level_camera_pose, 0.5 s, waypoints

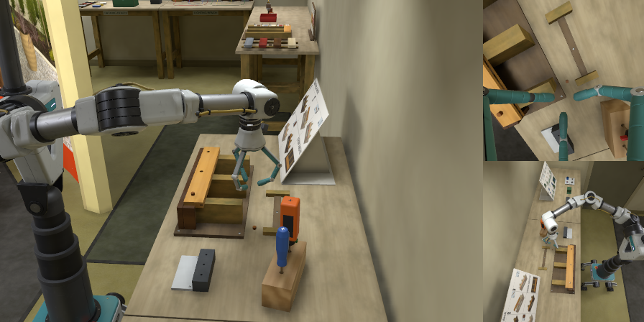R 15 684 1151, -1 100 0, 49 0 -87, 37, tips 0 -24 168, 23 13 168, -21 12 168. Base. Camera 815, -1 45 89, 100 2 0
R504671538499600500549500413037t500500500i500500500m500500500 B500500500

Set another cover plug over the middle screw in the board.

R507696537500600500544500410019t500507498i492495498m507496498
